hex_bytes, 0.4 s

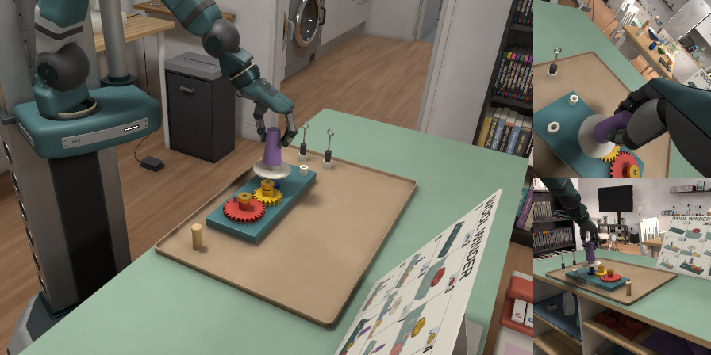R 35 485 966, 2 100 3, 94 0 -35, 24, tips 15 25 124, 21 65 126, 4 65 125. Camera 640, 2 52 86, 100 -4 0

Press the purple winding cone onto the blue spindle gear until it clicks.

7FC809870800800800E70800800800800800800800800800
